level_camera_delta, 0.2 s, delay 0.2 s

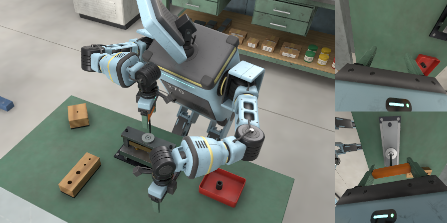R -70 936 958, -1 100 0, -28 0 -96, 83. L -15 1027 649, 0 100 0, 45 0 89, 78. Base. Camera 1212, 0 69 73, 100 0 0

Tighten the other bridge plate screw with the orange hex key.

R535501482501405499490 L500500500500500500500 B500500500
